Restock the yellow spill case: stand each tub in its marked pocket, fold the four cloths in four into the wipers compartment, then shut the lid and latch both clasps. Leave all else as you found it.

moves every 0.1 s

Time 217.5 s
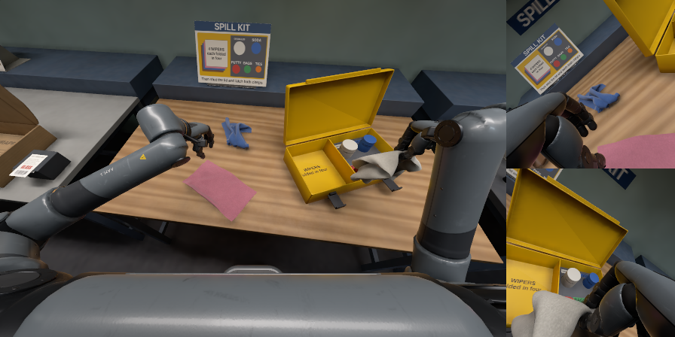C555 R605590323499600501526499596002t514532625i524549624m506552625r486543556e596611243 L460611344500600500477500403036t516479624i526428625m506427625r487459567e387583263 E500555

R521501483499511500500
R521501485499511499500
R520502487499512499500
R519503489500512500500
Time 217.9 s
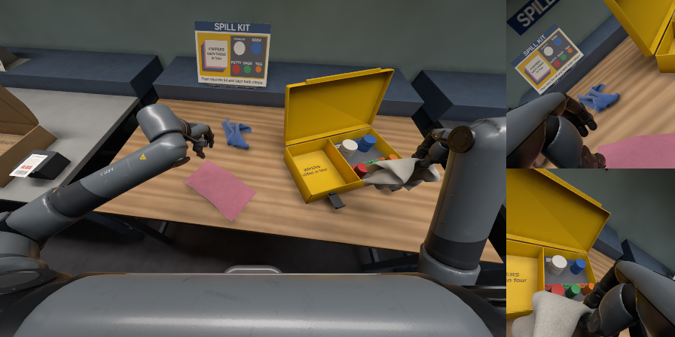C555 R613591317500600500541500591002t514532625i524549624m506552625r486543556e596612239 L460611344500600500477500403036t516479624i526428625m506427625r487459567e387583263 E500555

R518504491500512500500
R518505493500512499500
R517505495500512499500
R517506495500511500500
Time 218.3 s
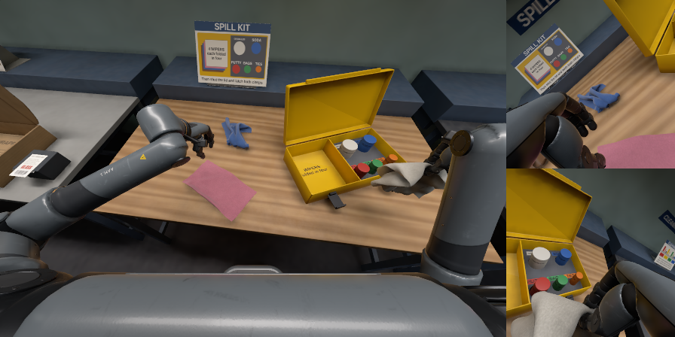C555 R622593314500600500558500581002t514532625i524549624m506552625r486543556e595612236 L460611344500600500477500403036t516479624i526428625m506427625r487459567e387583263 E500555

R517506495500511500500
R517506496499512500500
R517506496500512500500
R517506496500512500500
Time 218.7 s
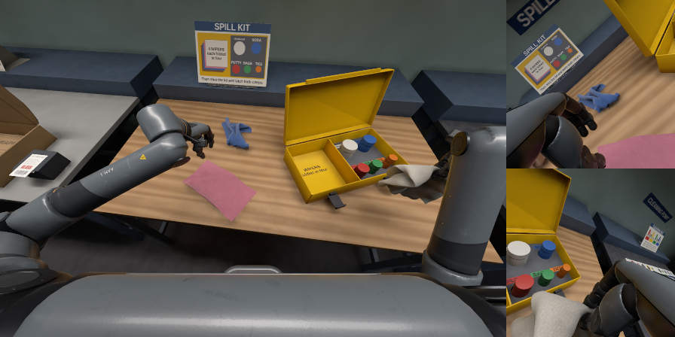C555 R629596312499600500571500570002t514532624i524549624m506552625r486543556e595612235 L460611344500600500477500403036t516479624i526428625m506427625r487459567e387583263 E500555

R516506495500512499500
R516505495500512499500
R517505496500511500500
R518505496500512500500
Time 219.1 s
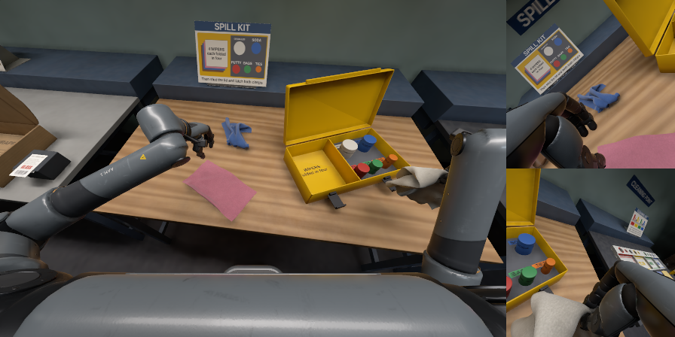C555 R637598310499600500583500556002t514532624i524549624m506552625r486543556e595612235 L460611344500600500477500403036t516479624i526428625m506427625r487459567e387583263 E500555

R517506496500512499500
R516506496500511499500
R517506495500512500500
R517505495500512500500
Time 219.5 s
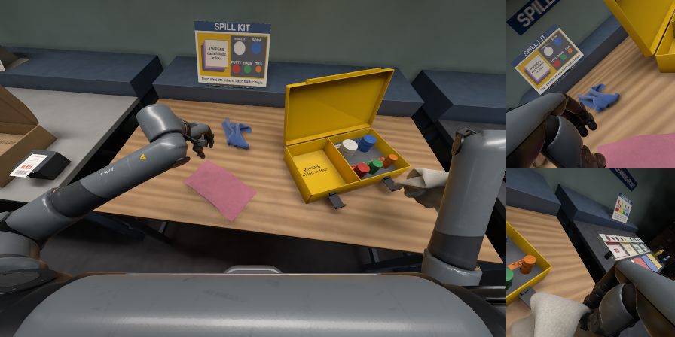C555 R644601308499600500591500541002t513532624i524549624m506552625r486543556e596612235 L460611344500600500477500403036t516479624i526428625m506427625r487459567e387583263 E500555

R517506496500511500500
R517506496500512499500
R517506495500512499500
R517505495500512500500
